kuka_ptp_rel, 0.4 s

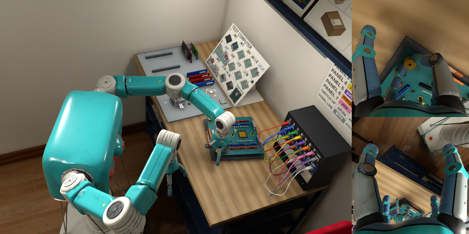R joints 124 66 -82 113 -55 92 149, 368 -177 241, 0 -1 -100, -24 97 -1, 126, tips 0 -73 123, 72 0 123, 0 72 123, -72 0 123. L joints 100 29 -86 54 -77 85 -137, 598 112 49, 0 0 -100, -100 3 0, 15, tips 0 13 122, 75 0 122, 0 -15 123, -76 0 122. Torso joints 314. Base. Camera 381 -867 1326, 0 68 -73, 100 5 5

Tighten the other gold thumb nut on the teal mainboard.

R: PTP_REL {A1 -0.05, A2 0.04, A3 -0.01, A4 -0.03, A5 -0.03, A6 0.00, A7 -0.07}
L: PTP_REL {A1 -0.09, A2 -0.08, A3 0.35, A4 0.10, A5 -0.59, A6 0.12, A7 -22.45}
L: GRIP(22.1)
L: SET_thumb({thumb_x 0.0, thumb_y 14.5, thumb_z 5.6})
L: SET_middle({middle_x 0.0, middle_y -19.7, middle_z 8.7})
L: SET_ring({ring_x -1.6, ring_y 0.0, ring_z -0.3})
